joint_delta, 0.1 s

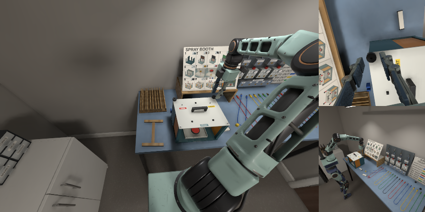R joints 62 44 52 84 -36 69 77, 513 -272 235, 0 0 -100, -99 -14 0, 41. Torso joints 434. Base. Head -5 49. Camera -1 128 728, 66 -5 -75, -8 -100 0

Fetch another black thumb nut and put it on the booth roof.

R520493545478493550354501 B500500500 E501499
